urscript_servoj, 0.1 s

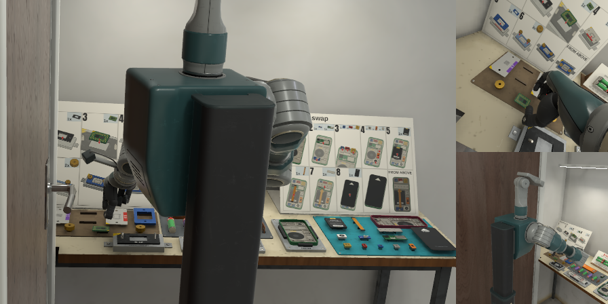R joints 52 24 -76 91 22 -69 83, 588 24 49, 3 19 -98, 99 -15 0, 23, tips 17 20 106, 17 74 108, 6 43 74, -10 40 66, -21 39 60. Torso joints 777. Base. Camera -1098 444 768, 88 -39 -29, -38 -92 9
servoj([0.9154, 0.4240, -1.3281, 1.5876, 0.3795, -1.1990, 1.4496])
rq_move(193)
set_thumb([0.017, 0.020, 0.106])
set_index([0.017, 0.074, 0.108])
set_middle([0.006, 0.043, 0.074])
set_ring([-0.010, 0.040, 0.066])
set_little([-0.021, 0.039, 0.060])
set_torso([0.777])
set_base([0.000, 0.000, 0.0000])

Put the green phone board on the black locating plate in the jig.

servoj([0.8946, 0.3786, -1.3118, 1.5494, 0.3241, -1.2596, 1.5422])
rq_move(194)
set_index([0.017, 0.073, 0.108])
set_middle([0.006, 0.043, 0.075])
set_ring([-0.010, 0.041, 0.065])
set_base([0.000, 0.000, 0.0001])
